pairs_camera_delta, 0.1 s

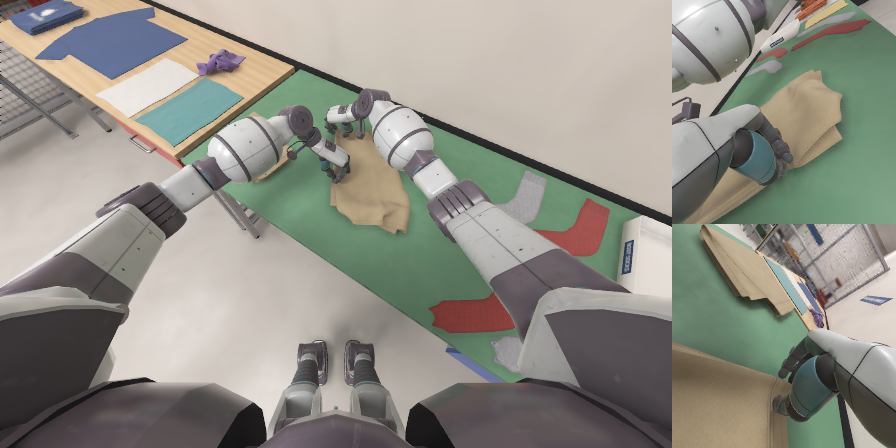R 13 -386 958, 3 12 99, -91 -41 8, 31, tips 21 32 153, 30 84 155, 6 84 154. L -5 -172 851, 0 46 89, -100 -8 4, 0, tips 14 -55 150, 31 -65 154, 6 -68 154. Base. Head 0 63. Camera 1514, 0 -45 -89

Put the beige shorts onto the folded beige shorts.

R: position x=-1 y=-11 z=-21 grip=+5 thumb thumb_x=+0 thumb_y=-4 thumb_z=+0 index index_x=+0 index_y=+3 index_z=+0 middle middle_x=+0 middle_y=+3 middle_z=+0 | L: position x=+0 y=+0 z=+0 rotation rx=-0.1 ry=-0.1 rz=+0.0 thumb thumb_x=+11 thumb_y=-26 thumb_z=-12 index index_x=-2 index_y=+20 index_z=-10 middle middle_x=+1 middle_y=+11 middle_z=-6
